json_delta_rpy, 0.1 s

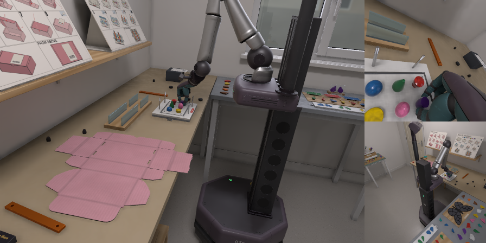R 411 -16 817, 0 0 -100, 76 -65 -1, 10, tips 16 27 124, 16 61 125, 7 45 63, -10 43 56, -22 42 51. Base. Camera 169 1244 1294, 17 -89 -42, -97 -22 7

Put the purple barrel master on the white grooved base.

{"arm": {"grip": 0.00, "thumb": {"thumb_x": -1.0, "thumb_y": -7.0, "thumb_z": 1.0}, "index": {"index_x": -1.0, "index_y": 5.0, "index_z": 1.0}}}
